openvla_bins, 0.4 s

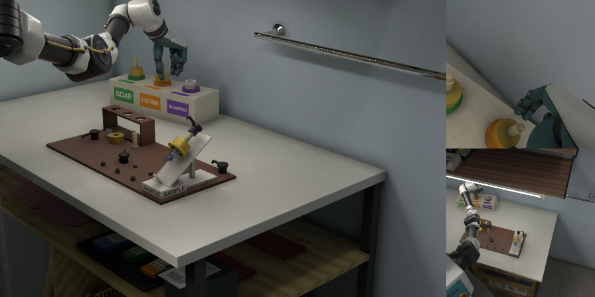R -158 -218 2143, 0 94 35, 60 -28 75, 45, tips 11 17 124, 24 76 125, 6 76 125, -10 41 66, -22 39 59. Base. Camera 1469, 0 -94 -35

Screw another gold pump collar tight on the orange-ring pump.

125 128 128 128 128 127 116 131 129 128 128 128 128 128 128 128 128 128 128 128 128 128 128 128 128
